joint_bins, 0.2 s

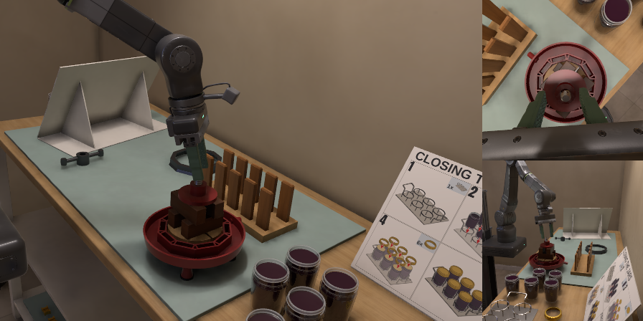R joints 26 26 94 -6 47 24, 462 -287 213, 17 -17 -97, -72 -69 0, 47. Torso joints 520. Base. Camera -44 -929 600, 63 66 -40, 75 -66 10

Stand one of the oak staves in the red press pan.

123 141 98 127 156 157 110 128 128 128 128
